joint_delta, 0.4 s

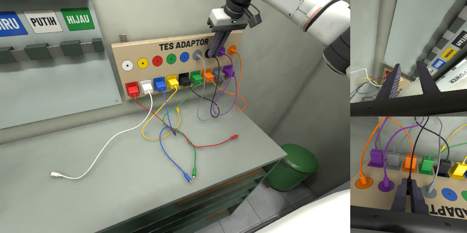R joints 104 45 -85 56 84 -84 12, 671 -410 270, 43 -1 -90, 3 100 0, 10. L joints -27 52 38 121 -72 37 83, 487 360 246, 86 -50 -12, 37 45 81, 40. Torso joints 377. Base. Head -22 43. Camera 146 -31 501, 68 -27 -68, -38 -93 0

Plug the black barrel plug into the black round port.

R498489501480499505491490 L501501498499500499500500 B500500500 E500500
